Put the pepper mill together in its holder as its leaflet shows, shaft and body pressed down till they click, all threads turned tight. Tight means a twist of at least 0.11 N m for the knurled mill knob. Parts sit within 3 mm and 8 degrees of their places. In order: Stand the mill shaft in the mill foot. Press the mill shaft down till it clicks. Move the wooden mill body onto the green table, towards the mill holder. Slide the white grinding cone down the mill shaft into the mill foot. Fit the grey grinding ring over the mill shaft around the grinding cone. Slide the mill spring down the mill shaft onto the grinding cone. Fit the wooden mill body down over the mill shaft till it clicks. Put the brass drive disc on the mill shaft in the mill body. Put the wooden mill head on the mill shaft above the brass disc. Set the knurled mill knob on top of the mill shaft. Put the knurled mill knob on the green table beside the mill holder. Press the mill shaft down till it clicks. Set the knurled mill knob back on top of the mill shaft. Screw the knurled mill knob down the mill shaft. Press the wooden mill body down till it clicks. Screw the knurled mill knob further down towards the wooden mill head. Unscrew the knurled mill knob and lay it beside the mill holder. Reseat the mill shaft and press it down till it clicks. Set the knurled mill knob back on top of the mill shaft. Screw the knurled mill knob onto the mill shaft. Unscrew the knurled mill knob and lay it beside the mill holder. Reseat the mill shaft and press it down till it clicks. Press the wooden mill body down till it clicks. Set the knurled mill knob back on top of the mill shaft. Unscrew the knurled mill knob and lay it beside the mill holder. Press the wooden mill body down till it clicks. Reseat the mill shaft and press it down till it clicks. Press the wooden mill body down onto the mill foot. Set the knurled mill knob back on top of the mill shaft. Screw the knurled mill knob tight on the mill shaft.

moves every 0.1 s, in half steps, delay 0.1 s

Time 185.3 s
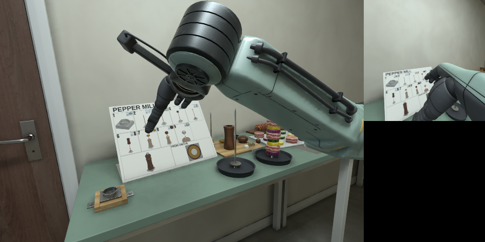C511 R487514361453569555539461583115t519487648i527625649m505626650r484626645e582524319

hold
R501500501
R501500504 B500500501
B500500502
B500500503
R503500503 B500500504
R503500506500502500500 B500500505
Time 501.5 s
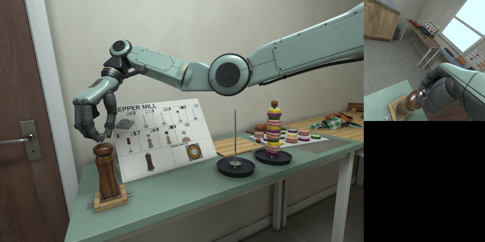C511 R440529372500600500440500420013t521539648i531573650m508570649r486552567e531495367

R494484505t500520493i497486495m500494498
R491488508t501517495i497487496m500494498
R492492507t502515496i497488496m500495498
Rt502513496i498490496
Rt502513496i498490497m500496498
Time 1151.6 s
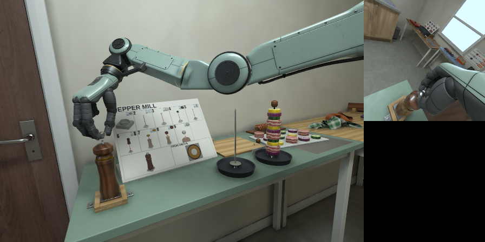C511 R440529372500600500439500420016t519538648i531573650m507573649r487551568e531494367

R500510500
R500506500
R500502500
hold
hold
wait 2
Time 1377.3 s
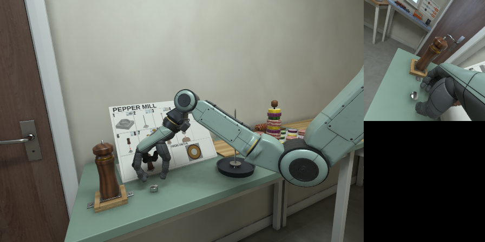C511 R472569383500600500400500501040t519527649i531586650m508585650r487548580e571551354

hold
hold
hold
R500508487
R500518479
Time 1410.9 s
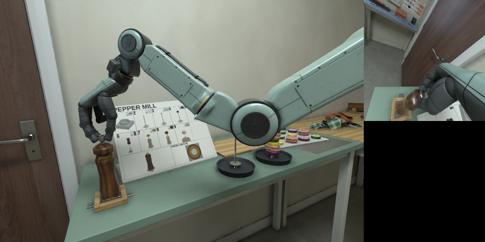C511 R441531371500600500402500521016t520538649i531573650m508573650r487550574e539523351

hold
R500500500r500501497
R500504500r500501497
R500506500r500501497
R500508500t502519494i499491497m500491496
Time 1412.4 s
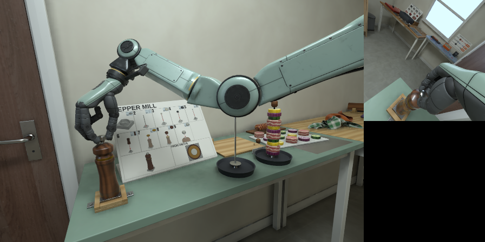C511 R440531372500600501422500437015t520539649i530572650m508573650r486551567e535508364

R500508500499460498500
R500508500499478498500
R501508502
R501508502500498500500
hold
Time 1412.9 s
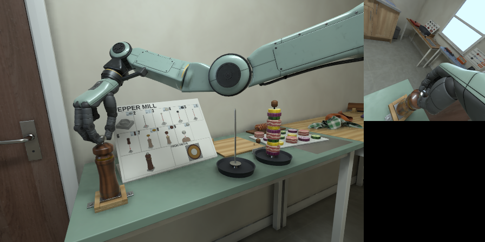C511 R440531371500600500440500420015t520539649i530573650m508573650r486551567e531496367

hold
R498506501
R498504501t501522492i499489496
R498500501
R501496502
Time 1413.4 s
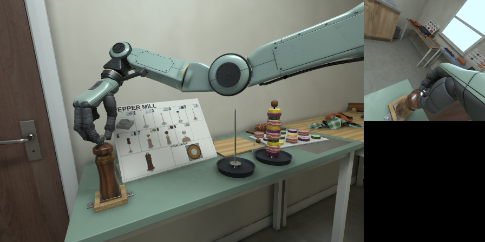C511 R440531372500600500440500420015t520539648i531572650m508573650r486551567e531495367

R501492502
R500490500
R500492500
hold
hold
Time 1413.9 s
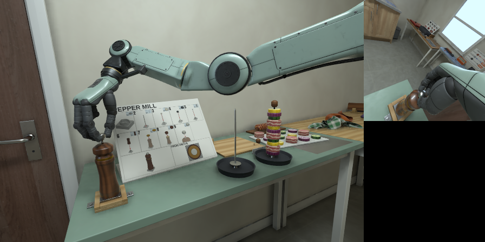C511 R440529372500600500440500420015t519539648i532572650m508573650r486551567e531495367

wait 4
R500500497
R502500496
R502498496
hold
hold
hold
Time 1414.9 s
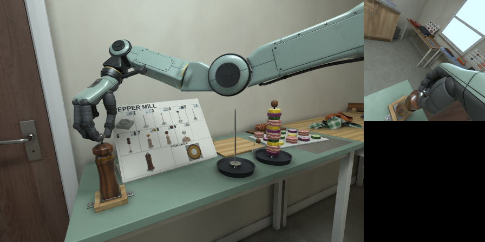C511 R440529371500600500440500420015t519539648i532572650m508573650r486551567e531495367

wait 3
R500500503t503531488i497485495m499484493
R500500506t504533487i497484494m499483492
R500504503t504533486
R501506502i496484494
R500508500
R500506500
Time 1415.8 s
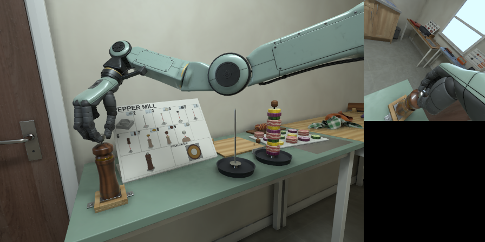C511 R440530372500600500440500420014t520539648i532572650m508573650r486551567e531495367

R500508500
R501510502
R501514502
R500518500
R500522500
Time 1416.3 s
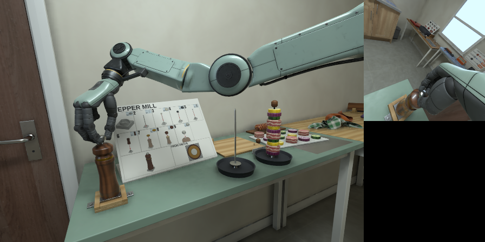C511 R440531372499600500440500420014t520539648i531572650m508572650r486551567e531496367

R500526500
hold
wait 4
R500516503
R500510503
R500506500
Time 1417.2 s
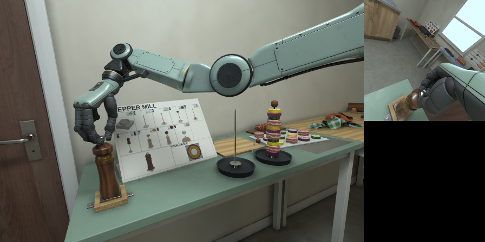C511 R440531372499600500440500420014t520539648i531572650m508572650r486551567e531496367

R500502500
hold
R500500500
hold
hold
hold
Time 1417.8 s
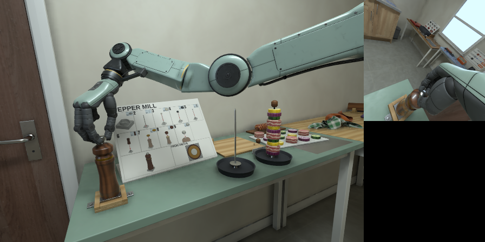C511 R440531372500600500440500420014t520539648i531572650m508572650r486551567e531495367

Rt502518494i499491497m499491496
Rt499500500i500499500m500499500
Rt500499500i500501500m500501500
R501502502
Rt500500499i500501500m500501500
Ri500501500m500501500
Rt500496500i499505500m500505500r500500501
Rt500492500i499510499m500510499r500498506
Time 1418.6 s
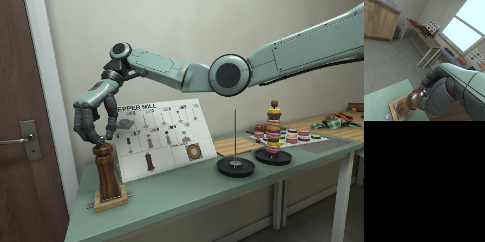C511 R440531372500600500440500420021t520536648i531575650m508576650r486552567e531496367

Rt500492501m500509500r500497508
Rt500496500i500505500m500504500r500497508
Rr500499506
Rt500501500i500499500r500500504
Ri500499500
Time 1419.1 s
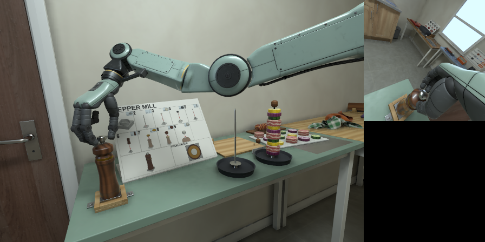C511 R440532372500600500440500420035t520529648i530583650m508583650r487548578e531496367

hold
Rr500500501
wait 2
R500500500500518500500
R500498500500538500500
R502500499500546500500
R502500499500554500500
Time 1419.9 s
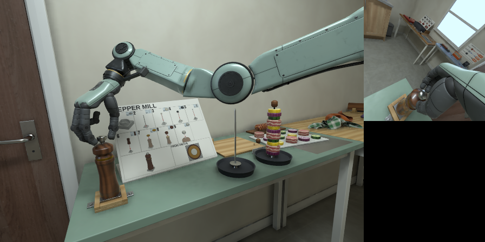C511 R440531372500600500429500429034t520530648i530583650m508583650r487548580e533502366

R502502499500562500500
R500500497500566500500
R500500497502572499500
R502500499502578499500
R502500499502582499500
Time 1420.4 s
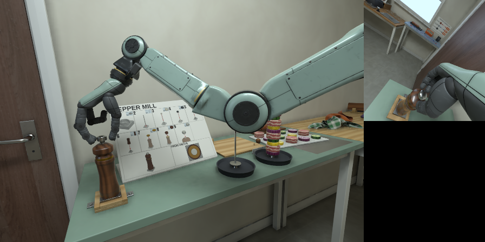C511 R441531372500600500401500483034t520530648i530583650m508583650r487548580e539519358

R499498498502584499500
R499498498502584499500
R500500497502586499500
R500500497504586499500
R500498497503582497500
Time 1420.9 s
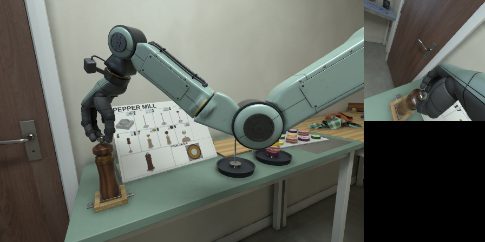C511 R441531371499600498426501567034t520530648i530583650m508583650r487548580e536521342

R499498498503578497500
R499500498503572497500
R499500498502564499500
R499498498502560499500
R502498499500552497500
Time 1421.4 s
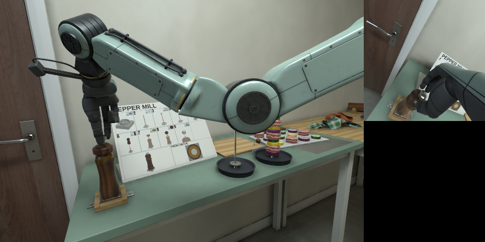C511 R440531371499600500486500599034t520530648i530583650m508583650r487548580e527506335

R500498497500544497500
R500498500502538499500
R500498500500524500500
hold
hold
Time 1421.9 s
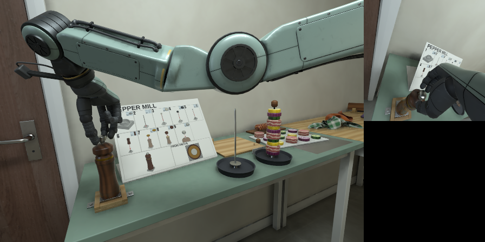C511 R440530371500600500520500598034t520530648i530583650m508583650r487548580e522491335

hold
Rm500499500
Rt500504500i500496500m500496500
Rm500495500
Rt500504500i500496500m500495500
Rt500504500i500496500m500495500
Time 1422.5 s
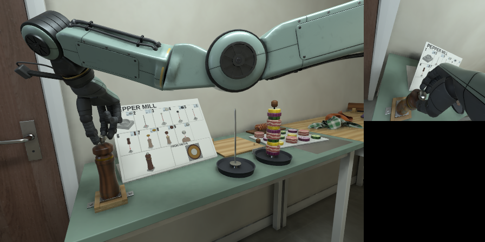C511 R440530371500600500520500598026t520533648i530579650m508578650r487548580e523492335

Ri500496500m500495500
Rt500503500i500496500m500495500
Rt500503500i500496500m500495500
Rt500499500i500495500m500499500
Rt500504499i500498499m500498499
